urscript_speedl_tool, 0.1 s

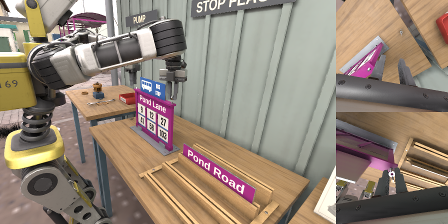R 26 210 760, 0 100 0, 94 0 -34, 14. L -210 219 1094, 0 100 0, 26 0 97, 30. Base. Camera 493, 1 35 94, 100 -3 0

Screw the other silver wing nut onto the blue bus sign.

speedl(in_tool([0.000, 0.000, 0.000, 0.00, 0.00, 0.00]), a=5) # right
rq_move(254) # right
speedl(in_tool([0.047, 0.059, 0.239, 0.02, 0.06, -0.55]), a=5) # left
rq_move(186) # left
set_base([0.000, 0.000, 0.00])
